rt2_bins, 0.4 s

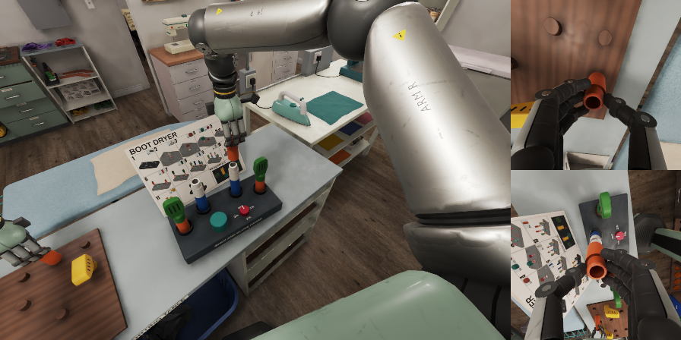R 641 -121 1200, 0 -2 -100, -99 -13 0, 25, tips 0 -21 145, 23 16 145, 0 22 147, -23 15 146. L 590 539 967, 0 0 -100, 90 44 0, 24, tips 0 18 143, 23 -16 145, 0 -23 147, -23 -16 145. Base. Camera 133 -24 1598, 64 -23 -73, -33 -94 0

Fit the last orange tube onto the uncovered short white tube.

0 128 128 128 128 128 128 235 128 128 128 128 129 128 128 128 127 128 128 128 128 112 166 128 128 128 236 128 127 128 128 129 128 128 130 128 128 129 128 128 128 128
